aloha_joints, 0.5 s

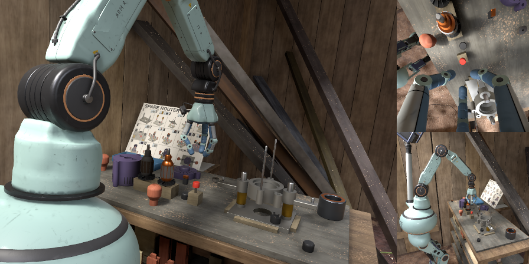R joints 27 19 113 5 41 36, 382 -200 192, -1 0 -100, 40 -91 0, 34, tips 0 -25 147, 22 12 147, -21 12 147. Torso joints 277. Base. Camera -543 -317 422, 97 13 -18, 15 -98 9
[0.469, 0.340, 1.971, 0.084, 0.714, 0.626, 0.24, 0.000, -0.025, 0.147, 0.022, 0.012, 0.147, -0.021, 0.012, 0.147, 0.277, 0.000, 0.000, 0.000]

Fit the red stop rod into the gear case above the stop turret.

[0.459, 0.487, 2.005, 0.120, 0.526, 0.789, 0.24, 0.000, -0.025, 0.147, 0.022, 0.012, 0.147, -0.021, 0.012, 0.147, 0.277, 0.000, 0.000, 0.000]
